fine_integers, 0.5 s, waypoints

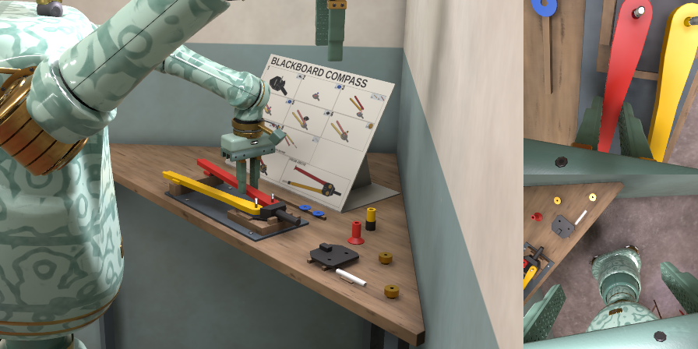R 471 -86 445, 0 0 -100, -10 -100 0, 110. L 426 382 50, 0 1 -100, -91 -41 0, 20. Base. Camera 169 -1223 662, 17 93 -34, 98 -17 0
47132,-8639,44455,31375,-1503,-35,11000,42557,38211,5014,-26266,17053,138,1951,0,0,0

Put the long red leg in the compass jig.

47219,-8559,44430,31368,-1503,-49,11000,42626,38281,4917,-26280,17104,96,1111,-8,-15,0
